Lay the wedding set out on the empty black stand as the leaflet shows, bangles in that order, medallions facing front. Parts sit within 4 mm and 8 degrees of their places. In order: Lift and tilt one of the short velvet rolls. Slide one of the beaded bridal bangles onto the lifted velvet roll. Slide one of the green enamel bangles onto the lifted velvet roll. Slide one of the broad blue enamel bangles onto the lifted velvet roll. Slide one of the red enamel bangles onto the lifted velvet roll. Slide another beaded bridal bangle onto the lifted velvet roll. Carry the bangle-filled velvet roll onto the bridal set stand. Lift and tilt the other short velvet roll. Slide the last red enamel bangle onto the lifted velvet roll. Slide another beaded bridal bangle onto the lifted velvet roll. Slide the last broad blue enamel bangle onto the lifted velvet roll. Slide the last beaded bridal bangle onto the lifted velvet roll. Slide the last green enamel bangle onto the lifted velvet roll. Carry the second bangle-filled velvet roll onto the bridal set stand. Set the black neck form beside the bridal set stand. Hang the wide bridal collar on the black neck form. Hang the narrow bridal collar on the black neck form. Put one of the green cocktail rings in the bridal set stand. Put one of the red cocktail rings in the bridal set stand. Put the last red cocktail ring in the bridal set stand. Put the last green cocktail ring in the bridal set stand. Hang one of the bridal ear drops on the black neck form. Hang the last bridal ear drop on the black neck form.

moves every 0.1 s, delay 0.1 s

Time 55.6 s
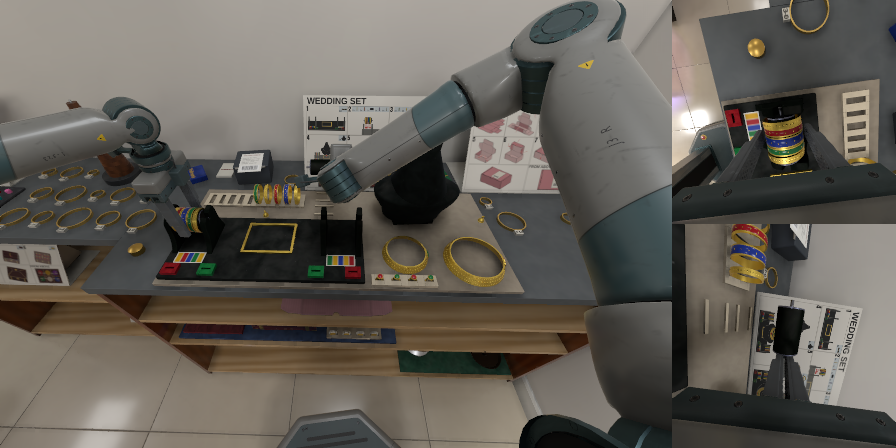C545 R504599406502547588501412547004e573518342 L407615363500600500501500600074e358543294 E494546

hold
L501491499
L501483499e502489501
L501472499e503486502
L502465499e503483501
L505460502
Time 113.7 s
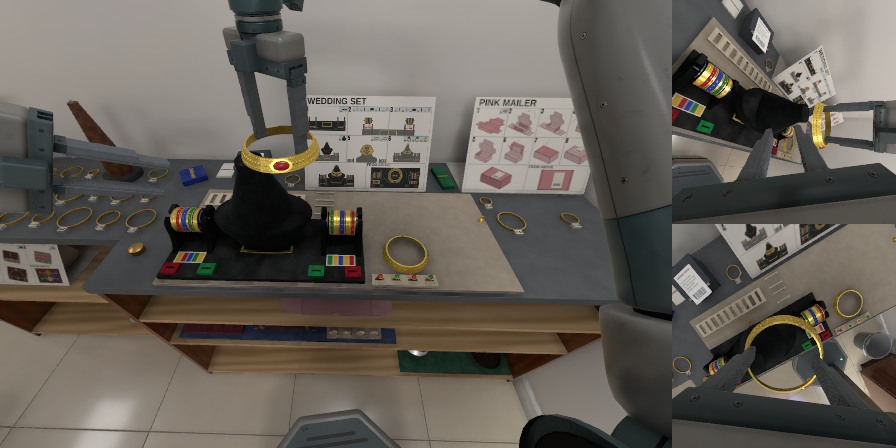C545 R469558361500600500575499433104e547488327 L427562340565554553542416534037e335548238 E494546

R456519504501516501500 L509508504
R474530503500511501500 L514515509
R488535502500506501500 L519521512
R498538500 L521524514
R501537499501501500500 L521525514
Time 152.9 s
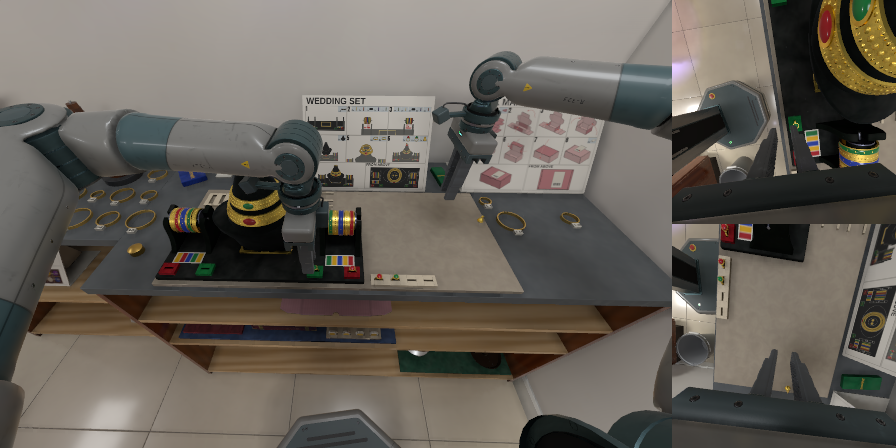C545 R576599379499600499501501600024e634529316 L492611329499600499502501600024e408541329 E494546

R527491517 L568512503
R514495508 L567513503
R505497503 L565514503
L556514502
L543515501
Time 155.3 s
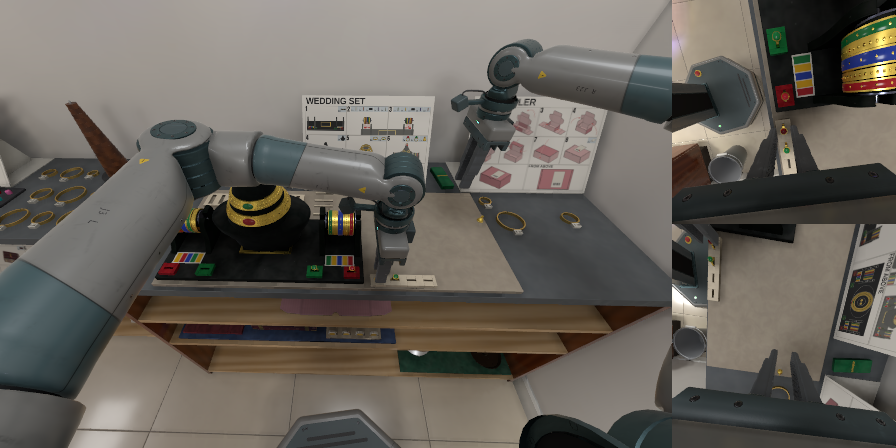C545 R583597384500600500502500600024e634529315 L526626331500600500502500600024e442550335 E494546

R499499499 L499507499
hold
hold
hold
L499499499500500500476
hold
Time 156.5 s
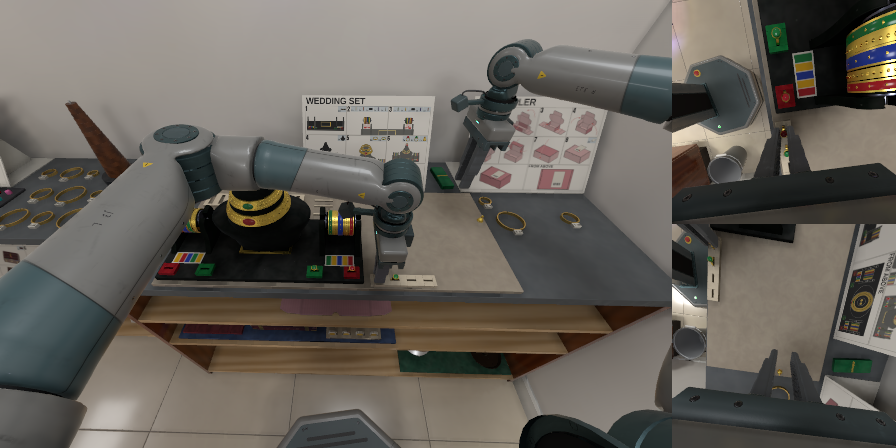C545 R583597384500600500502500600024e634529315 L526626331500600500502500600012e441550334 E494546

L472466494
L457465491
L445469491
L439473491
L436478492
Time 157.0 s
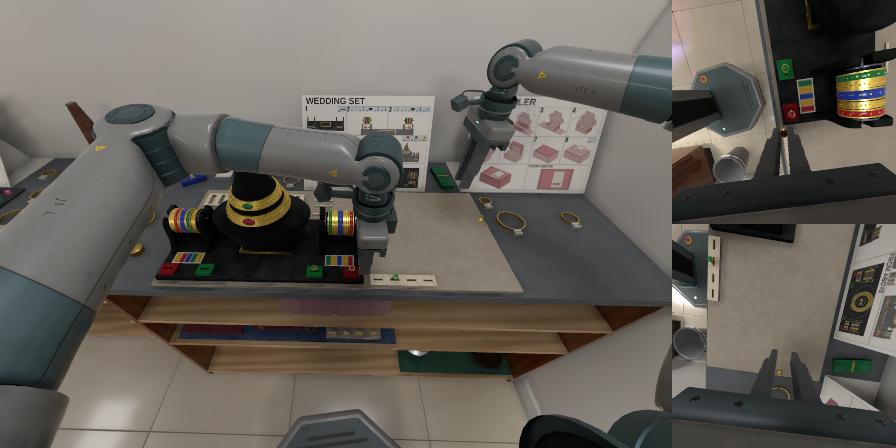C545 R583597384500600500502500600024e634529315 L511613329501600500502500600012e423542333 E494546

L435481493
L433483494
L433485495e436491476
L432487497
L432489499
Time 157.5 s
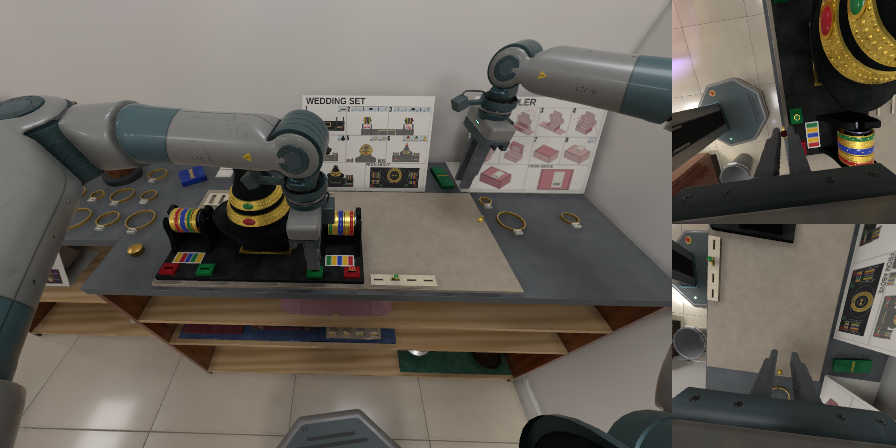C545 R583597384500600500502500600024e634529315 L484605326501600500502500600012e396538324 E494546

L432490500
L432492501
L432493502
L432495503e446503455
L432497505
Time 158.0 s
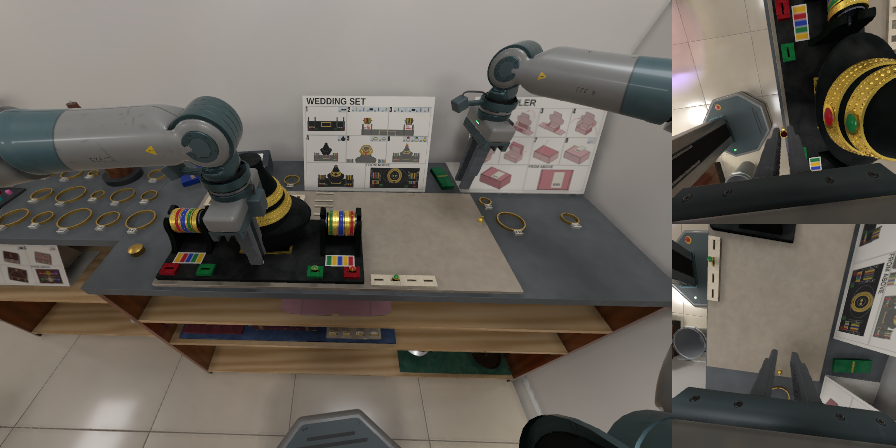C545 R583597384500600500502500600024e635529315 L455602327501600500502500600012e370539306 E494546

L432499506
L433501507
L433504509
L433507510e468510456
L434510512e473508459
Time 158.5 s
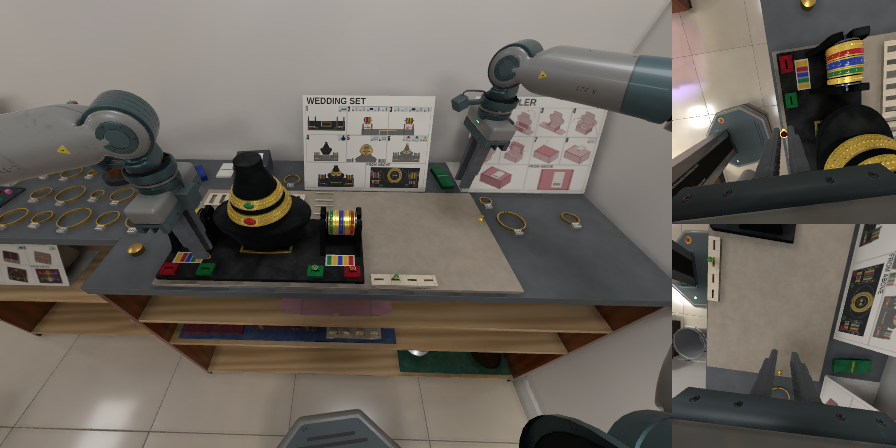C545 R583597384500600500502500600024e635529316 L426602330501600499502501600012e352542286 E494546

L437516513
L441524513
L451531511
L466535508
L481532505
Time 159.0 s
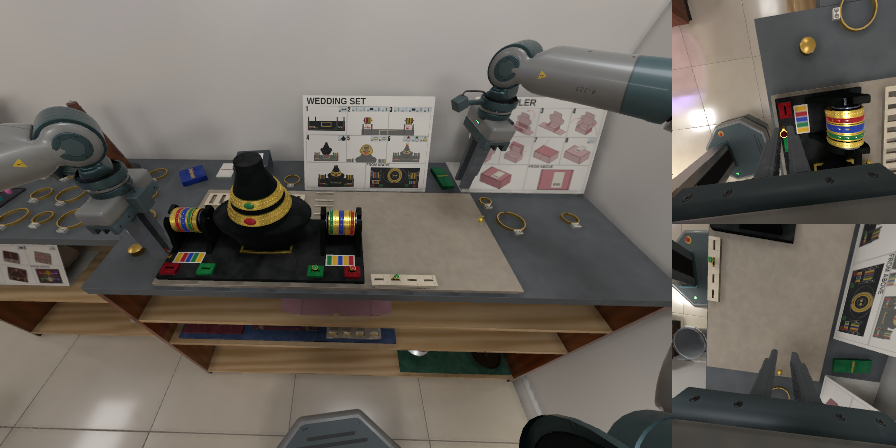C545 R583597384500600500502500600024e635529316 L402612336501600499502501600012e344548272 E494546

L492525502
L498516500
hold
hold
hold
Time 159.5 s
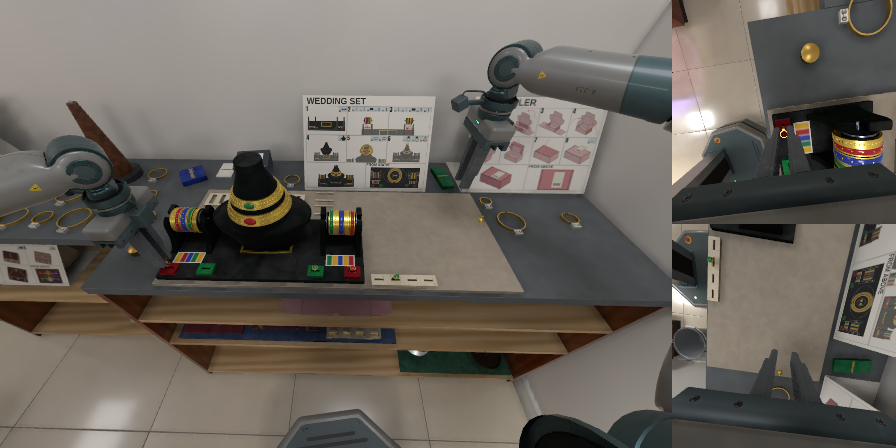C545 R583597384500600500502500600024e635529316 L398621337500600500502500600012e344551271 E494546

hold
hold
hold
L502499499
hold
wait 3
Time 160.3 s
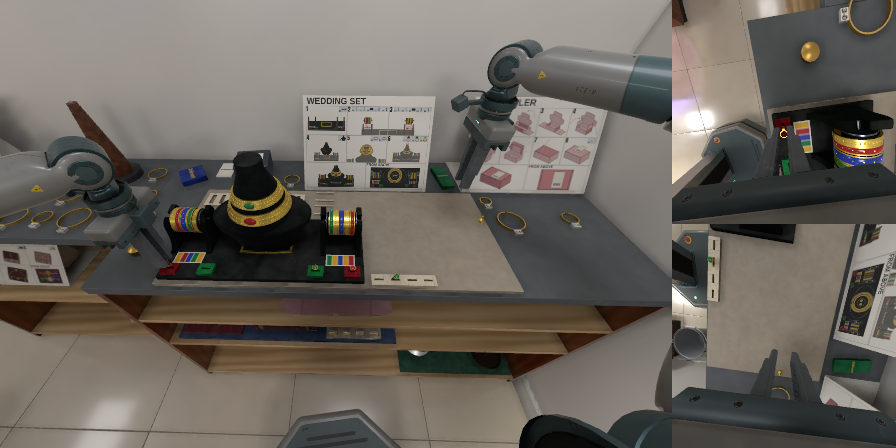C545 R583597384500600500502500600024e635529316 L399621337500600500502500600012e344551272 E494546

L500500500
L500503500
L499504500
L500503499
L500501498
L500500497
L500500497
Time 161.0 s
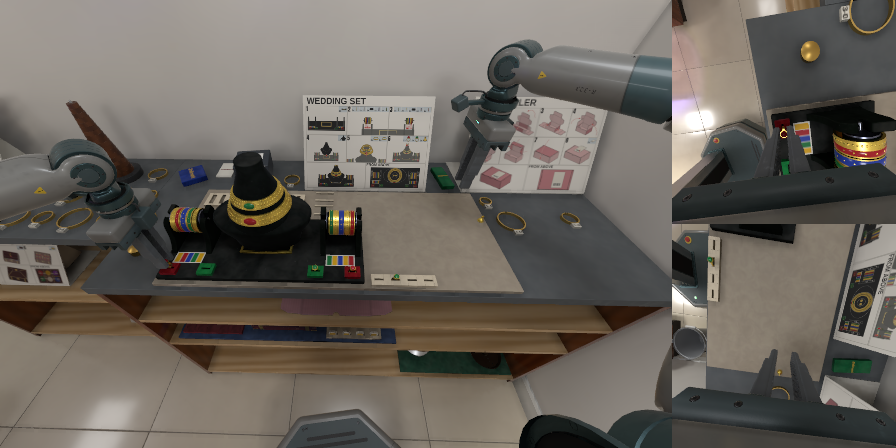C545 R583597384500600500502500600024e635529316 L399622337500600500502500600012e344552272 E494546

L500501497
hold
L500501499
hold
L500501500
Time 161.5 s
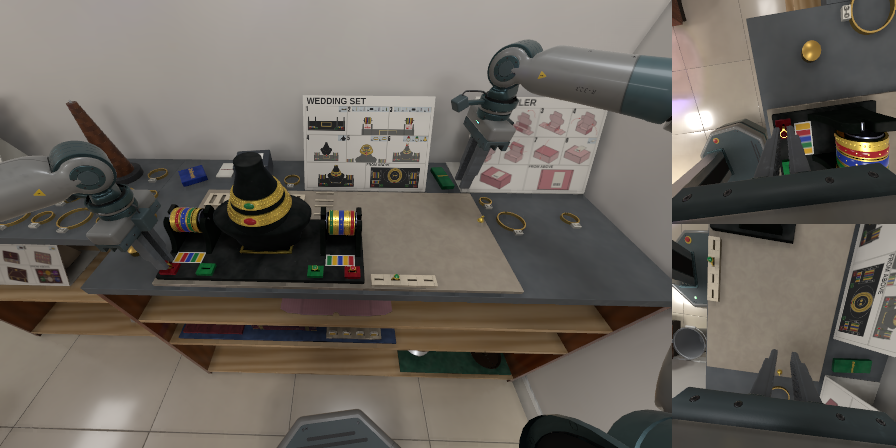C545 R583597384500600500502500600024e635529316 L399622337500600500502500600012e344552271 E494546

hold
hold
hold
L500502499
L500504499
hold
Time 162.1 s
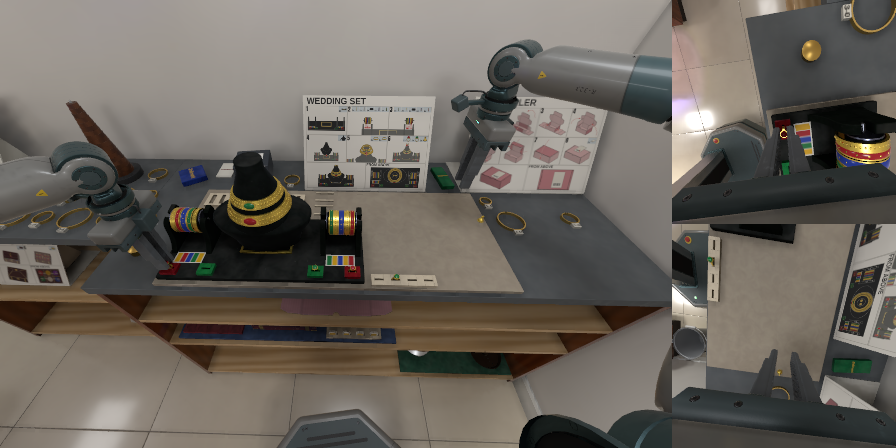C545 R583597384500600500502500600024e635529316 L398623337500600500502500600012e344552272 E494546

L500501499500500500512
hold
hold
hold
L501498499
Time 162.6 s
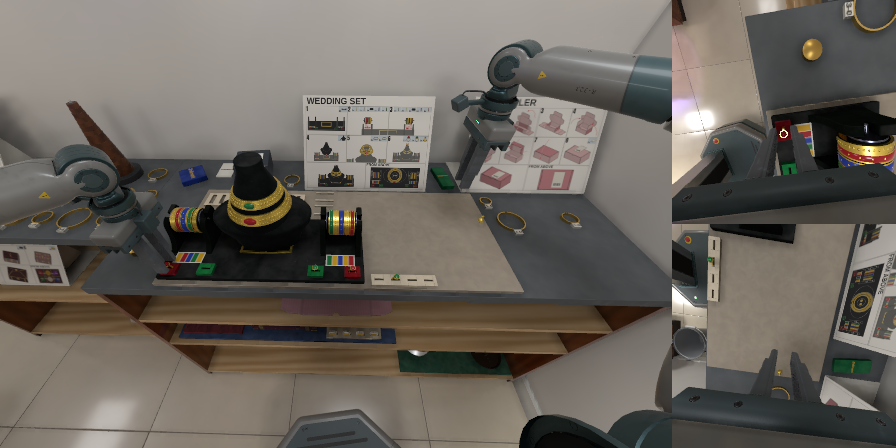C545 R583597384500600500502500600024e635529316 L398624337500600500502500600024e344553272 E494546

L501492499
L502483499
Re498500502 L509469497e503486505
L520459493
L537456490
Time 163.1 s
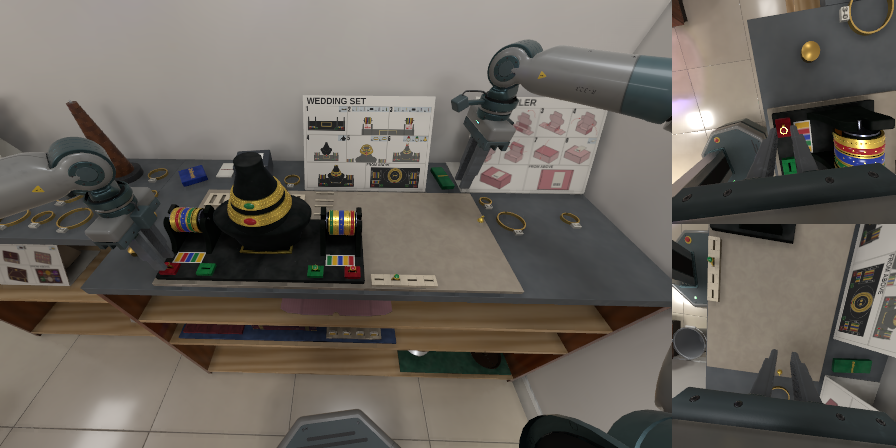C545 R583597384500600500502500600024e635529316 L400618337500600500502500600024e344549273 E494546

L550460487
L560468486
L565475485500500500500e527482542
L568480486
L569484487
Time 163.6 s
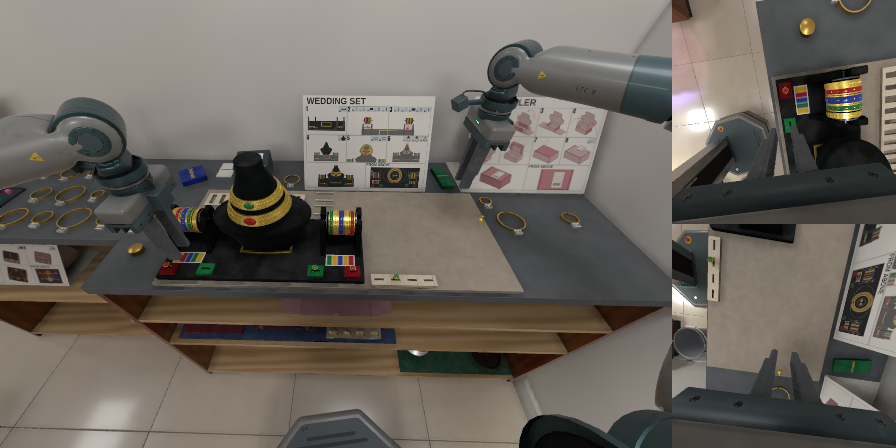C545 R583597384500600500502500600024e635529316 L423603332500600500502500600024e353541287 E494546

L570487488
L571490490
L571493491e553489550
L571495493e558488548
L571497494e561490545
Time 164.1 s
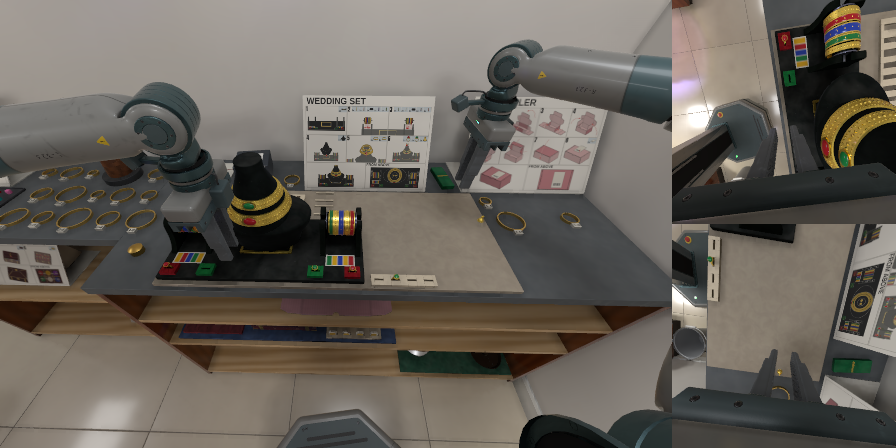C545 R583597384500600500502500600024e634529315 L453598328499600500502500600024e374535309 E494546

L571498494e562492541
L571500495e566495538
L571502497e567497534
L571504498e569500530
L571506499e568501525
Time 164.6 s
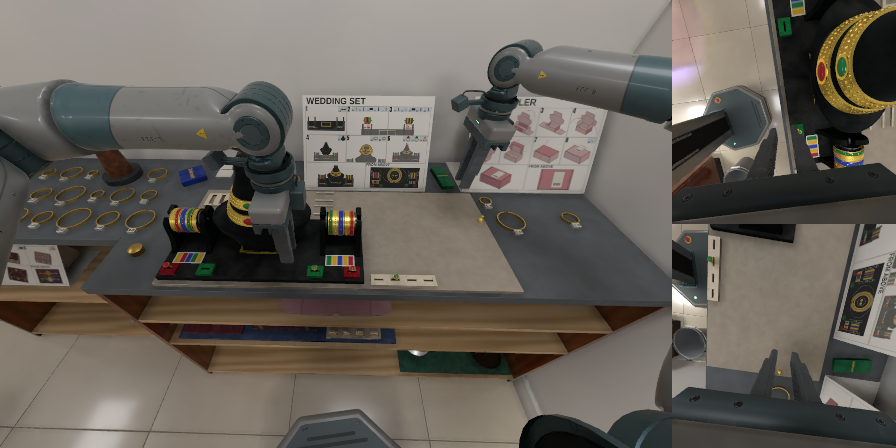C545 R583597384500600500502500600024e634529315 L483599326499600500502500600024e402533326 E494546

L570508501
L569510503
L569515504
L568519505
L565525506
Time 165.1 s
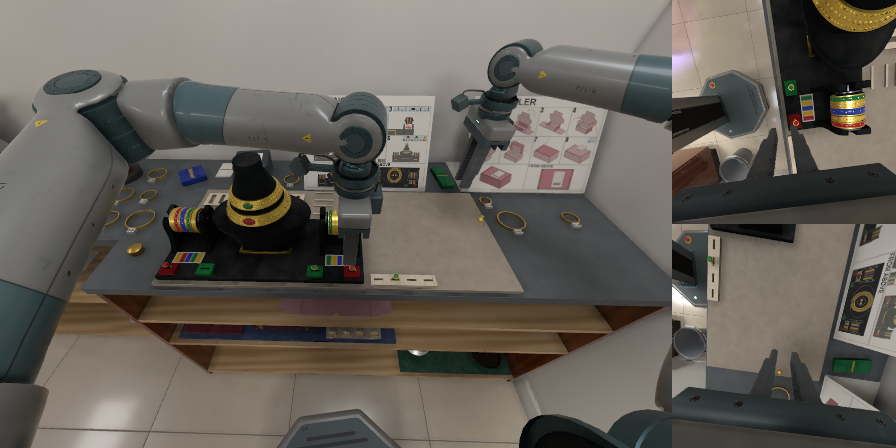C545 R583597384500600500502500600024e634529315 L514603328499600499502501600024e432535333 E494546

L561529507
L548536507
L535540506
L519536504
L507528502
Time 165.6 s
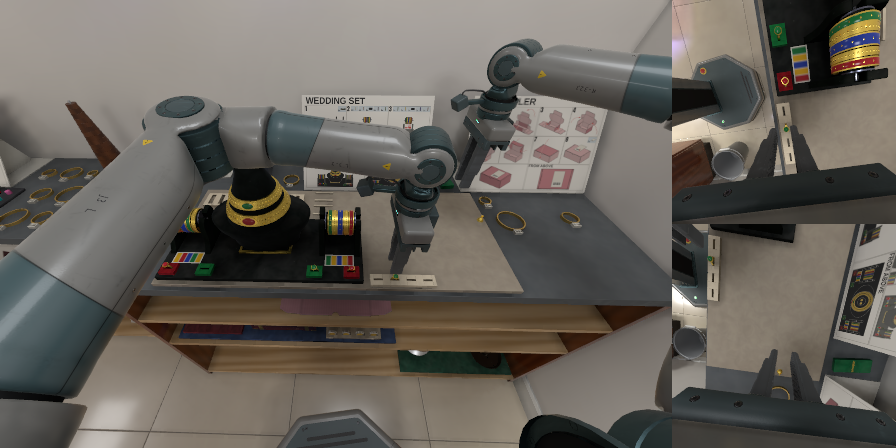C545 R583597384500600500502500600024e634529315 L536617331499600499502501600024e452545334 E494546

L501516500
hold
hold
hold
hold
